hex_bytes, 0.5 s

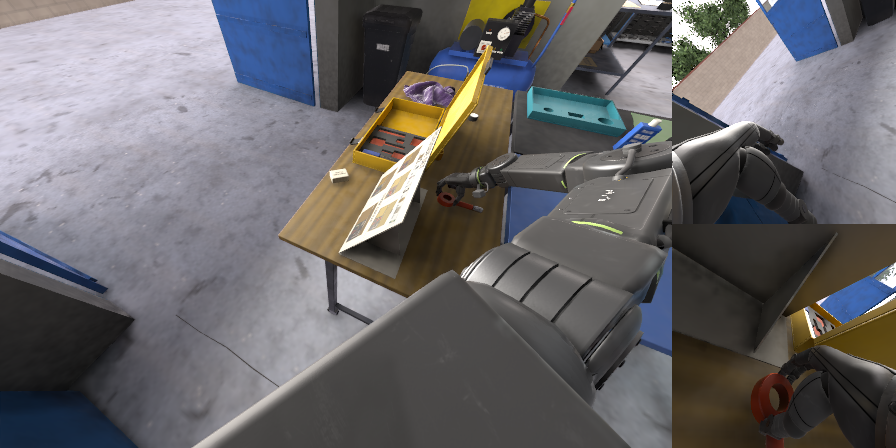R 383 571 533, 0 100 0, -61 0 79, 47, tips 13 6 105, 21 65 105, 5 67 105, -9 35 47, -18 35 43. L -522 192 -11, 0 100 0, 52 0 -85, 81, tips 13 10 103, 18 -89 104, 3 -89 105, -11 -90 102, -24 -88 86. Base. Head -31 54. Camera 1414, 0 81 59, 100 0 0

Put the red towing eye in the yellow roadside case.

8676DC3D581580B81C9CB80081B7F37FF7F37F38017F37F48008008008008008008058027FD800800800000800800800800800800800800800800800800800800800800800800800800
